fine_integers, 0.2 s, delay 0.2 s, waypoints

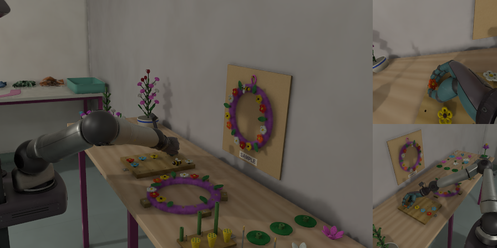R 600 76 45, 8 80 -59, 99 -10 0, 26, tips 15 26 124, 24 67 126, 6 67 125, -10 42 57, -21 41 53. Base. Camera -92 -1206 557, 51 82 -26, 85 -52 3
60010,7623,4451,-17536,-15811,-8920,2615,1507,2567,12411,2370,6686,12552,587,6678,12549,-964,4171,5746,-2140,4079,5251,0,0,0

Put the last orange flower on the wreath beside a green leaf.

60077,5645,7338,-17511,-15788,-8930,1141,1508,3075,12310,2342,6549,12491,660,6321,12450,-980,4170,5961,-2111,4082,5256,-63,38,1
